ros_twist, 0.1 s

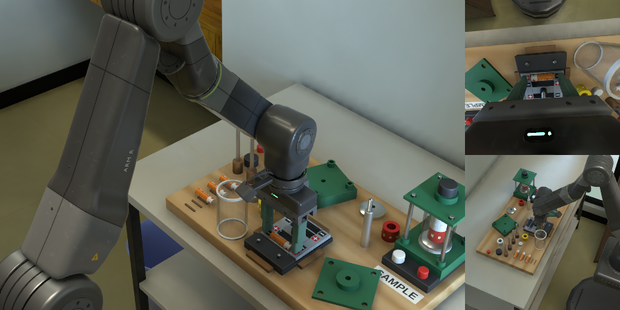R 513 -6 64, 0 0 -100, -2 100 0, 64. Base. Camera -182 -663 946, 53 60 -59, 75 -66 0

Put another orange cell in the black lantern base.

twist: {linear: {x: -0.001, y: 0.012, z: 0.144}, angular: {x: 0.00, y: 0.00, z: 0.77}}
gripper: {position: 0.064}
cmd_vel: {linear: {x: 0.000, y: 0.000}, angular: {z: 0.00}}
